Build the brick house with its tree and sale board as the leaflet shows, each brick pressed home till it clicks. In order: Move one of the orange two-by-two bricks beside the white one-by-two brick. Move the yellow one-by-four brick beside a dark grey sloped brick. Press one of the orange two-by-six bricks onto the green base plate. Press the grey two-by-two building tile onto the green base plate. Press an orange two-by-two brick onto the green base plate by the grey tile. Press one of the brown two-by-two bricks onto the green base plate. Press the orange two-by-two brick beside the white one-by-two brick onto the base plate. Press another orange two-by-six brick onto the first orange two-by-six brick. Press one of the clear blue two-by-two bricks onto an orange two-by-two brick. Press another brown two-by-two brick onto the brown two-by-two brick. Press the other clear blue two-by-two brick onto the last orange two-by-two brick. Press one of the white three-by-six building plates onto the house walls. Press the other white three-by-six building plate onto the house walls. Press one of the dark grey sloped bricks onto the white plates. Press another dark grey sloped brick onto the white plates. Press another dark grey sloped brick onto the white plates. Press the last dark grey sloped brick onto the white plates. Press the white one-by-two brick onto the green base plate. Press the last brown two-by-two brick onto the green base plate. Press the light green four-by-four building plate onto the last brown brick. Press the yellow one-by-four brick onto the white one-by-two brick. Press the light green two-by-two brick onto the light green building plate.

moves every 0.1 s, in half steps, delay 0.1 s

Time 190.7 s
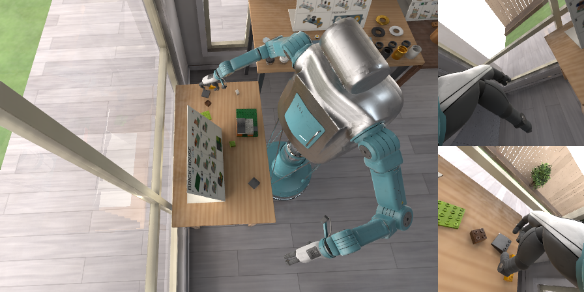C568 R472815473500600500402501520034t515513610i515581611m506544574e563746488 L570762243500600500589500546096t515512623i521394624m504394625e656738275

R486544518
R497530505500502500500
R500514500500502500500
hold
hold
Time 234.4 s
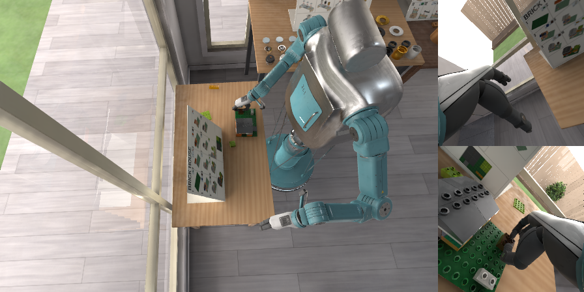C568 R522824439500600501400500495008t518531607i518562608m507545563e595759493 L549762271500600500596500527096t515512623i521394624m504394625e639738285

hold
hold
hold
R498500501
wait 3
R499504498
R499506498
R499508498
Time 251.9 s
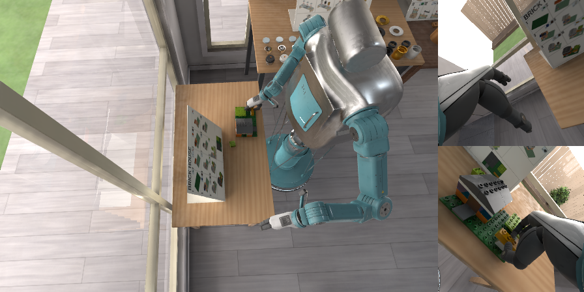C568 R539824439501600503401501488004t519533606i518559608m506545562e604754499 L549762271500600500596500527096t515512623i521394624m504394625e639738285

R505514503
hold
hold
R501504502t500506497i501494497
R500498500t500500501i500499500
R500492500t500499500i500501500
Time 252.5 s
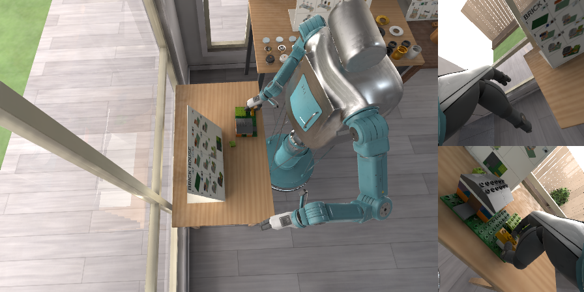C568 R539825439500600502401501488004t520533606i518559608m506545562e604754499 L549762271500600500596500527096t515512623i521394624m504394625e639738285

R499484498t500498500i500502500
R498468499t500497500i500502499
R497452497500498500500t500497500i500503500m500500501e490492515
R493434489t499496500i499505500m500499505e483494515
R485420475500496500500t498498500m500498507
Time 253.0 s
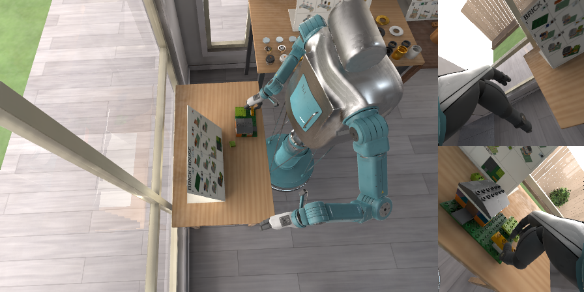C568 R539818439501600503401501487009t520530606i518562607m506545563e603753501 L549762271500600500596500527096t515512623i521394624m504394625e639738285

R470420450500494500500m500498508
R456430427500494500500m500500506
R443454410498496501500i500501500m500501505
R436478401498496501500
R435500397500494500500
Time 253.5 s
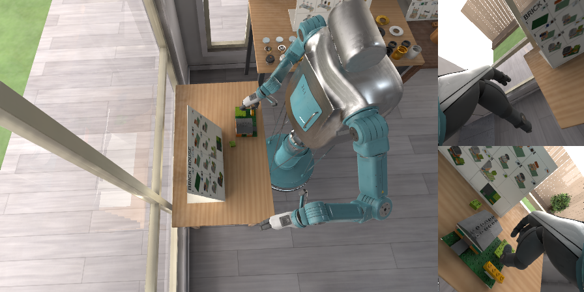C568 R530800424500600502401500483012t518528606i517566608m506543573e592761490 L549762271500600500596500527096t515512623i521394624m504394625e639738285

R437512397500494500500e433522404
R438526401498494501500e435510414
R440542406496496501500e426496433
R450564422496496501500e425488458
R462582444498496501500e446488467
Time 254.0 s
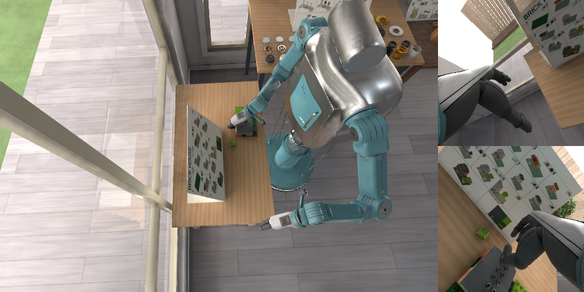C568 R513805398500600502402501478012t518528606i517567608m506544574e574766466 L549762271500600500596500527096t515512623i521394624m504394625e639738285

R477582469498496501500
R490570486496496501500
R499550496
R501530502498498501500
R501514502
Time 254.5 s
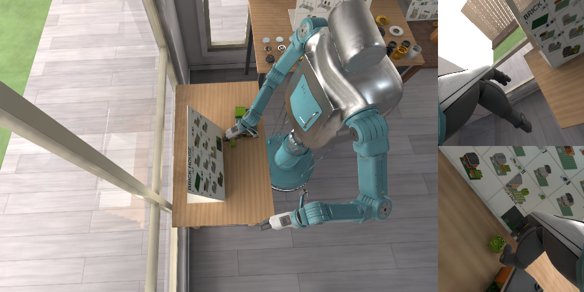C568 R508823389500600501403500475012t518528606i517567608m506544574e567764459 L549762271500600500596500527096t515512623i521394624m504394625e639738285

hold
hold
hold
R504504491t500499500
R507508481500502500500
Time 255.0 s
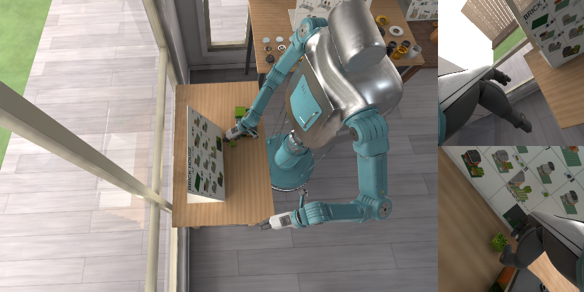C568 R508825389500600500403500475012t518528606i517567608m506544574e567764459 L549762271500600500596500527096t515512623i521394624m504394625e639738285

R506516484
R503522495
R500518500
R500510500
R500504500
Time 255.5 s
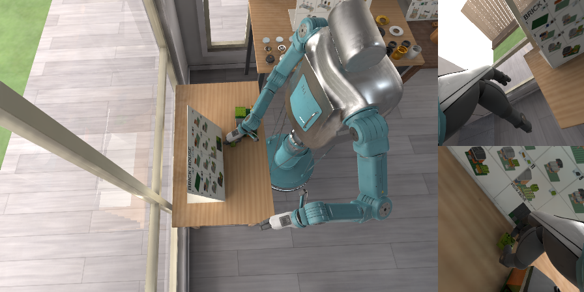C568 R509829387500600500403500475013t518527606i517567608m506544574e568765455 L549762271500600500596500527096t515512623i521394624m504394625e639738285

hold
Rt500503500i500498500
Rt500505500i500495500
hold
R500502500i501496501
Rt500499500i500500501
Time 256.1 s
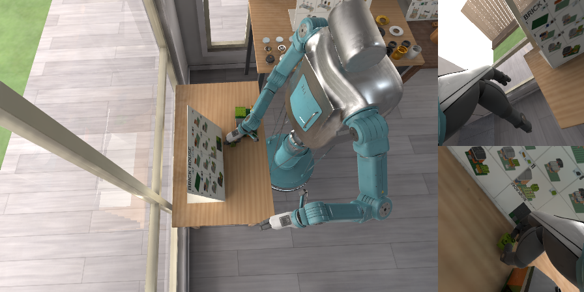C568 R509829387500600500403500475008t518531607i518563608m506544574e568765455 L549762271500600500596500527096t515512623i521394624m504394625e639738285

Rt500500499i501498499m500500499
Rt500503498i501496498m500500497
Rt500505497i501494497
Rm500500497
R500496500t501507497i501492497m500500497
R500488500m500500497
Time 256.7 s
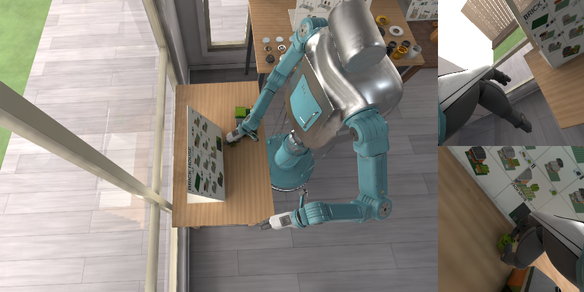C568 R509829387500600500403500475007t518531606i518562607m507544571e568765455 L549762271500600500596500527096t515512623i521394624m504394625e639738285

R501470502500502500500t500507497m500500497
R502450506500504500500
R504428514500504500500m500500497e496500524
R507412525500506500500e496498532
R511408547500506500500
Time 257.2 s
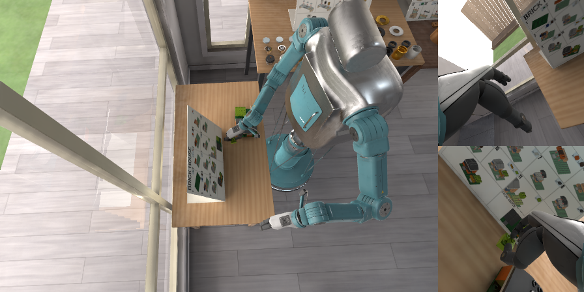C568 R509816389499600500402499478007t518531607i518562608m507544566e568765458 L549762271500600500596500527096t515512623i521394624m504394625e639738285

R516412566500506500500m500500497
R520426584502508499500
R524444597502508499500
R525466607501508498500
R526484613501506498500e532474603
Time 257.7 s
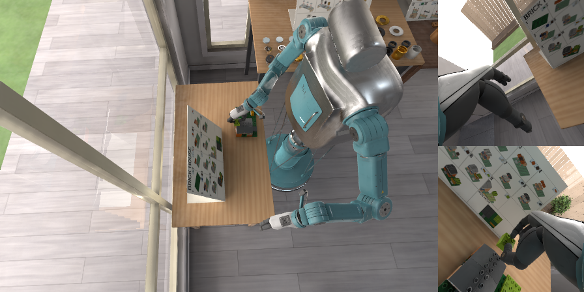C568 R514797409499600500401499484007t518531607i518562608m507544563e572764475 L549762271500600500596500527096t515512623i521394624m504394625e639738285

R526508613500506500500e539464607
R524532605500508500500e547460597
R521560585500508500500e546466570
R515578562502506499500
R508578537502506499500
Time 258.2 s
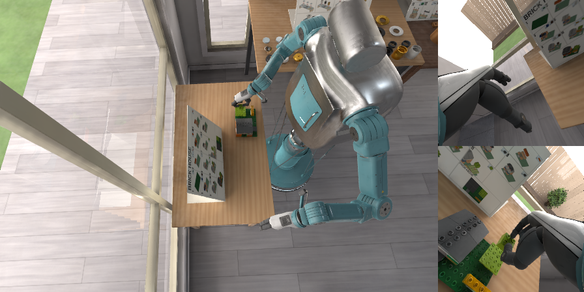C568 R521805435500600500400500490007t518531607i518562608m507544563e583755499 L549762271500600500596500527096t515512623i521394624m504394625e639738285

R505566517500506500500
R503544505
R502526501500502500500
R500512500
hold
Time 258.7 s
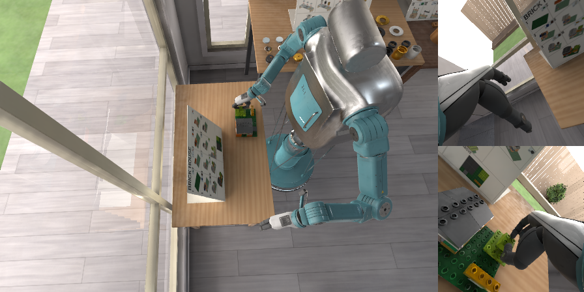C568 R522818439500600500400500494007t518531607i518562608m507544563e588755500 L549762271500600500596500527096t515512623i521394624m504394625e639738285

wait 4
R498498501
hold
hold
hold
R502504499
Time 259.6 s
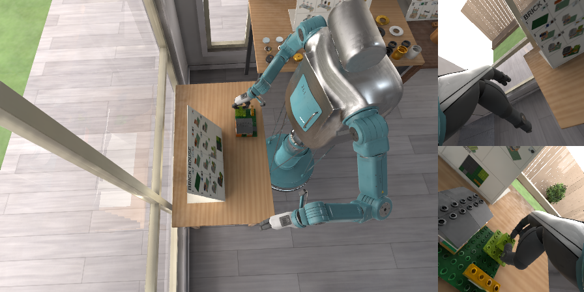C568 R521817439500600500400500494007t518531607i518562608m507544563e587756500 L549762271500600500596500527096t515512623i521394624m504394625e639738285

R502508499
R502510499
R502508499
R500506500
R499508502
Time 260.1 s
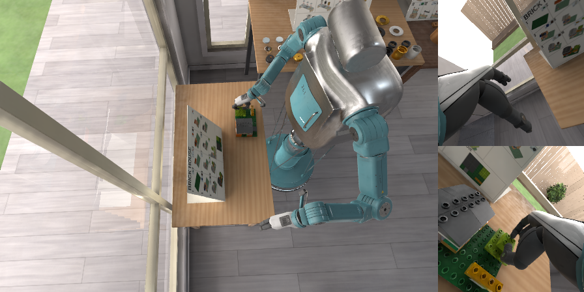C568 R522819439500600500400500494007t518531607i518562608m507544563e588756499 L549762271500600500596500527096t515512623i521394624m504394625e639738285

R501512502
R503516503
R505520503
R507520504
R507520504
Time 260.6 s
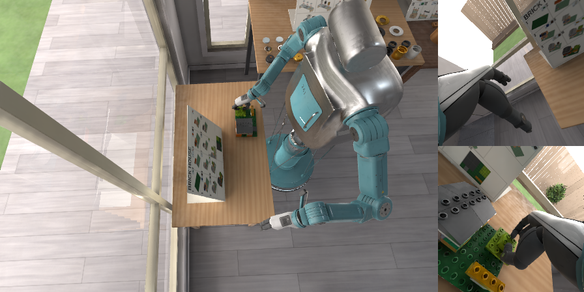C568 R522821439499600500400499494007t518531606i518562607m507544563e588756499 L549762271500600500596500527096t515512623i521394624m504394625e639738285

hold
hold
R502508501t500503499i501496499
R500498500t500500501i500499500
R498490501t500499500i500501500
R498482501i500501500
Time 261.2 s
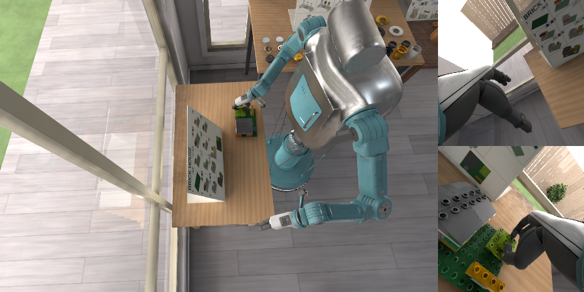C568 R522821439500600500400500494008t518531606i518563607m507544563e588756499 L549762271500600500596500527096t515512623i521394624m504394625e639738285

R498466507t500499499
R496452516t499495500i499505500m500499504e488482526
R491432529t498490500i498511500m500500506e482468542
R487414543t498489502i498512501m500500506e479456553
R486402556t498491501i499509500m500500506e478440564
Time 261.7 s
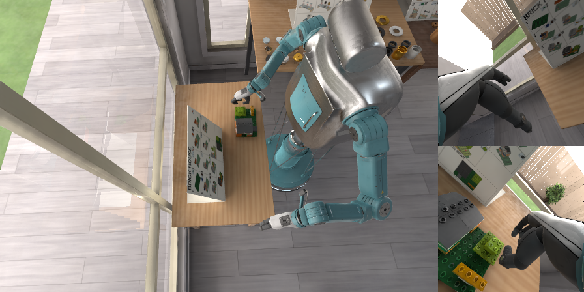C568 R520808443500600500400500494019t517523606i517571607m507543567e586752504 L549762271500600500596500527096t515512623i521394624m504394625e639738285

R485400560m500500505e476430566
R485414554t500498500m500500504e476430558
R489434542e481438544
R491458527e487456528
R494476516m500500501e492472517
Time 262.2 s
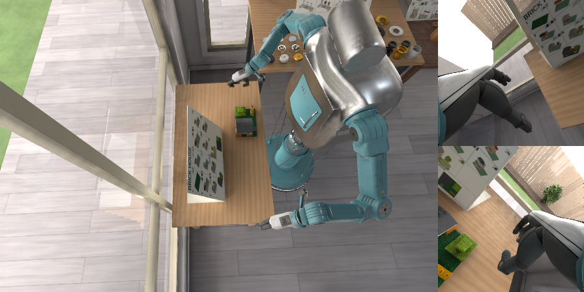C568 R517786457500600500400500494028t516517607i516577607m507543573e581735520 L549762271500600500596500527096t515512623i521394624m504394625e639738285

R498490507
R501496502
hold
hold
hold
